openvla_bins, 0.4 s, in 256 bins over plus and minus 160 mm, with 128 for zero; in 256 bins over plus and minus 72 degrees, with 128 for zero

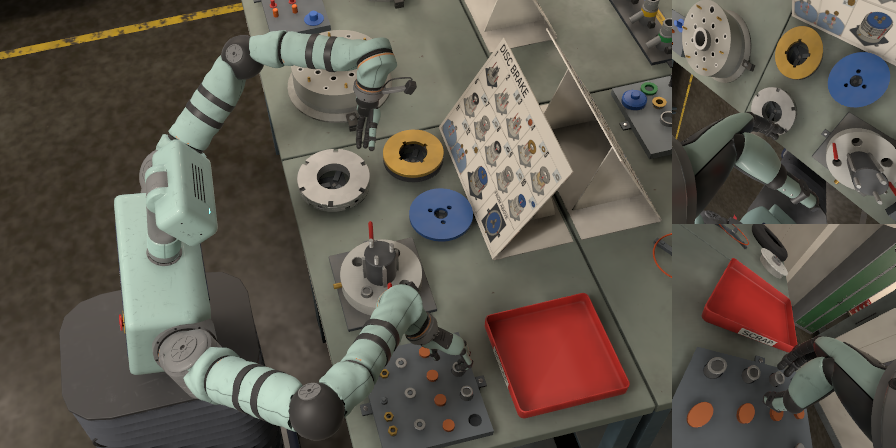R 224 269 1736, 7 59 80, 94 23 -25, 34, tips 12 16 104, 17 62 105, 3 62 105. L 67 -167 1855, -5 99 14, 14 14 -98, 81, tips 13 10 103, 18 -89 104, 3 -90 105. Base. Camera 2545, -7 -59 -80

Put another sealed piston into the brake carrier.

154 164 128 128 126 126 107 128 128 128 128 128 128 128 128 128 128 128 128 128 128 128 255 128 128 128 128 128 128 128 128 128 128 128 128
